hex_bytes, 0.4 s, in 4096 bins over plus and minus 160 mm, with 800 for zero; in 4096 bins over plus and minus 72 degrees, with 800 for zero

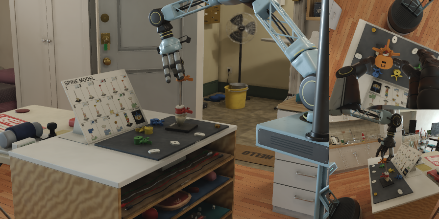R 71 367 2185, 33 94 -12, -28 -3 -96, 43, tips 0 -35 176, 30 95 176, 0 31 178, -30 102 174. Base. Camera 638, 0 24 97, 100 0 0

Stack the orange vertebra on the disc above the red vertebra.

7D47FC88280480E802D0F8007AA8208007EF806800873833800800800800800800
